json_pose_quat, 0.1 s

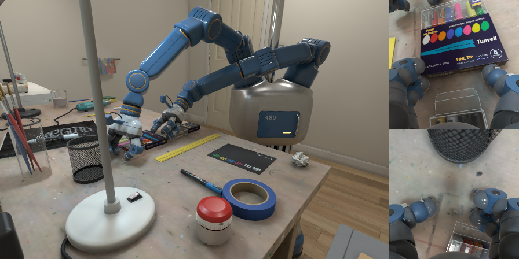R 524 -612 24, 37 -22 -90, -50 -87 1, 40, tips 0 -32 108, 15 30 109, -15 31 109. L 334 -515 33, 58 -55 -60, -76 -64 -14, 70, tips 0 47 116, 15 -45 118, -15 -46 117. Camera 1102 -403 304, -94 2 -33, 2 100 2
{"right": {"position": [0.524, -0.612, 0.024], "rotation": [0.060, 0.943, -0.250, 0.211], "gripper": 0.040, "thumb": [0.000, -0.032, 0.108], "index": [0.015, 0.030, 0.109], "middle": [-0.015, 0.031, 0.109]}, "left": {"position": [0.334, -0.515, 0.033], "rotation": [0.130, 0.797, -0.406, 0.428], "gripper": 0.070, "thumb": [0.000, 0.047, 0.116], "index": [0.015, -0.045, 0.118], "middle": [-0.015, -0.046, 0.117]}}

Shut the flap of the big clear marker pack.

{"right": {"position": [0.521, -0.609, 0.022], "rotation": [0.062, 0.935, -0.271, 0.219], "index": [0.015, 0.031, 0.109], "middle": [-0.016, 0.031, 0.109]}, "left": {"index": [0.015, -0.045, 0.117], "middle": [-0.015, -0.045, 0.117]}}
